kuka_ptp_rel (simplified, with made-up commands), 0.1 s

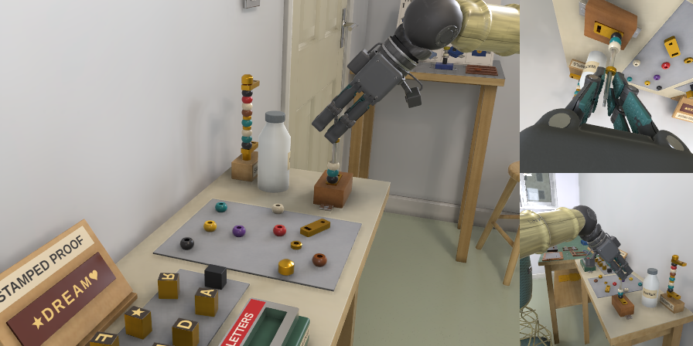R joints 144 79 54 134 -99 -68 46, 622 -345 140, 62 11 -78, -17 98 1, 16. Torso joints 459. Camera 327 518 399, 41 -83 -36, -89 -45 2

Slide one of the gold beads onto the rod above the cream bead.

PTP_REL {A1 -0.54, A2 0.22, A3 -0.69, A4 0.41, A5 -1.19, A6 0.64, A7 0.45}
GRIP(8.8)
